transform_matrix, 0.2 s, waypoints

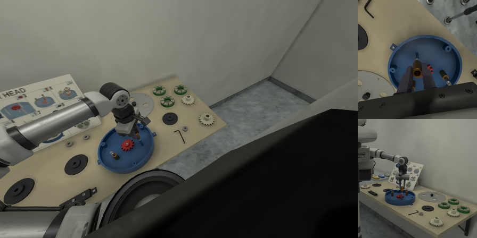R 572 6 137, 0 1 -100, -81 58 0, 20. Base. Camera 236 -36 603, 54 -29 -79, -47 -88 0
matrix: -0.581 -0.814 -0.001 0.572 -0.814 0.581 0.005 0.006 -0.004 0.004 -1.000 0.137; gripper: 0.020
base: 0.000 0.000 0.000

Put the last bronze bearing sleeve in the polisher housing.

matrix: -0.581 -0.814 -0.002 0.572 -0.814 0.581 -0.002 0.006 0.003 0.001 -1.000 0.133; gripper: 0.000
